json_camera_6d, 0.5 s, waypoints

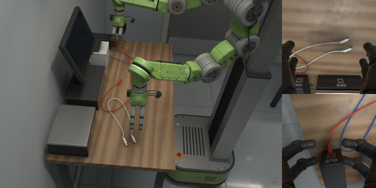R -126 -337 1689, -4 68 73, -20 71 -68, 42, tips 18 -29 131, 18 29 131, -18 29 130, -18 -29 131. L -15 81 1238, -6 68 73, -6 72 -69, 126, tips 18 74 147, 18 -74 147, -18 -74 147, -18 74 147. Base. Camera 1086, 6 -68 -73
{"right": {"position": [-0.126, -0.337, 1.689], "rotation": [0.978, 0.177, -0.108, -0.202, 0.708, -0.676], "gripper": 0.042, "thumb": [0.018, -0.029, 0.131], "index": [0.018, 0.029, 0.131], "middle": [-0.018, 0.029, 0.130], "ring": [-0.018, -0.029, 0.131]}, "left": {"position": [-0.015, 0.081, 1.238], "rotation": [0.996, 0.085, -0.003, -0.064, 0.724, -0.687], "gripper": 0.126, "thumb": [0.018, 0.074, 0.147], "index": [0.018, -0.074, 0.147], "middle": [-0.018, -0.074, 0.147], "ring": [-0.018, 0.074, 0.147]}, "base": [0.000, 0.000, 0.000]}

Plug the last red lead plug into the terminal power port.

{"right": {"position": [-0.071, -0.348, 1.679], "rotation": [0.987, 0.148, -0.067, -0.154, 0.716, -0.681], "gripper": 0.042, "thumb": [0.018, -0.029, 0.131], "index": [0.018, 0.030, 0.130], "middle": [-0.018, 0.029, 0.130], "ring": [-0.018, -0.029, 0.131]}, "left": {"position": [-0.021, 0.067, 1.258], "rotation": [0.976, 0.189, -0.106, -0.210, 0.703, -0.679], "gripper": 0.102, "thumb": [0.018, 0.059, 0.147], "index": [0.018, -0.057, 0.147], "middle": [-0.018, -0.057, 0.147], "ring": [-0.018, 0.057, 0.147]}, "base": [0.000, 0.000, 0.000]}
